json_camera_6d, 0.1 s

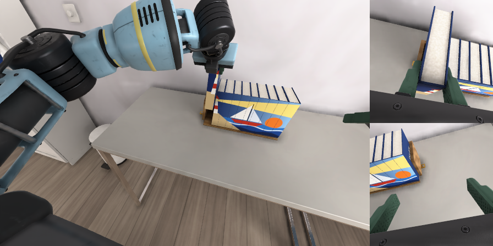R 425 2 293, 24 -1 97, 95 21 -23, 110. L 103 -183 475, 22 5 97, 95 20 -23, 33. Base. Head 17 42. Camera 464, 0 -74 -67
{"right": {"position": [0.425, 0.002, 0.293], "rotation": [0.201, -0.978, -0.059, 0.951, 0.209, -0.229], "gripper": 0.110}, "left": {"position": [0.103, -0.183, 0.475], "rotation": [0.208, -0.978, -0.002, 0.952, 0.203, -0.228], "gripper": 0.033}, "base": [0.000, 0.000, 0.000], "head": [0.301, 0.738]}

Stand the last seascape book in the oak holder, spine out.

{"right": {"position": [0.424, 0.002, 0.292], "rotation": [0.201, -0.978, -0.059, 0.951, 0.209, -0.229], "gripper": 0.110}, "left": {"position": [0.104, -0.172, 0.484], "rotation": [0.207, -0.978, -0.009, 0.952, 0.203, -0.229], "gripper": 0.022}, "base": [0.000, 0.000, 0.000], "head": [0.301, 0.738]}
